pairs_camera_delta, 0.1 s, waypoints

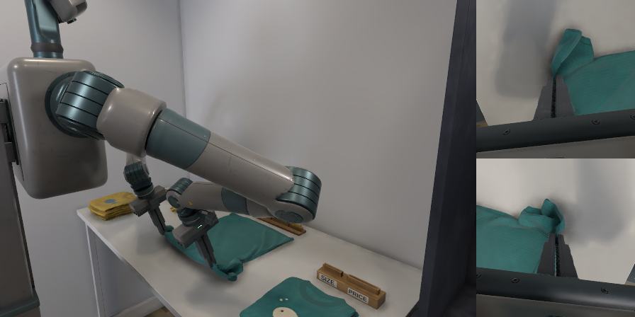R -86 322 953, 26 87 42, -69 47 -54, 4. L -288 276 1173, 26 87 41, 70 -46 54, 4. Base. Camera 582, -2 -97 -22

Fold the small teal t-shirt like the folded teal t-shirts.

R: position x=-6 y=+9 z=-4 rotation rx=+0.1 ry=+0.1 rz=-0.1 grip=-2 | L: position x=-6 y=+9 z=-4 rotation rx=+0.6 ry=+0.1 rz=-0.6 grip=-3 | base forward=+0 left=+0 turn_left=+0.0
